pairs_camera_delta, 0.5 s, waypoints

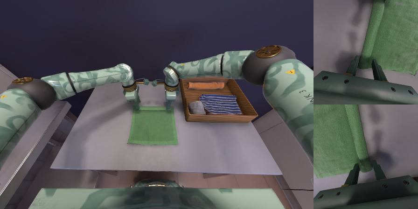R 67 -5 622, -3 66 75, 0 -75 66, 38. L -111 -4 623, 17 65 74, -1 75 -66, 37. Base. Head 0 52. Camera 1338, 0 -62 -79

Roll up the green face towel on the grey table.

R: position x=-1 y=+15 z=+29 rotation rx=-2.5 ry=+0.0 rz=+0.0 grip=+1 | L: position x=-1 y=+15 z=+28 rotation rx=-2.6 ry=+0.0 rz=+0.0 | base forward=+0 left=+0 turn_left=+0.0 | head pan=+0.1 tilt=+0.0
